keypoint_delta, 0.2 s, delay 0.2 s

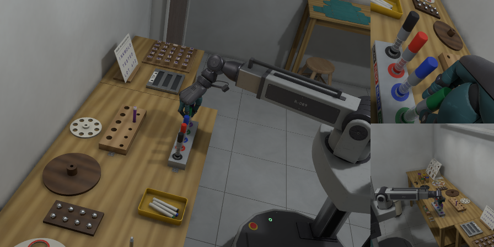R 132 904 1176, -1 100 -2, -82 -2 -57, 13, tips 15 33 121, 24 61 123, 6 62 123, -8 28 64, -17 31 57. Camera 1021, 8 62 78, 99 -13 0

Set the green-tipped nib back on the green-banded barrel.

R501508500489499493509500508t500499500i500501500m500501500r500500499l500500501
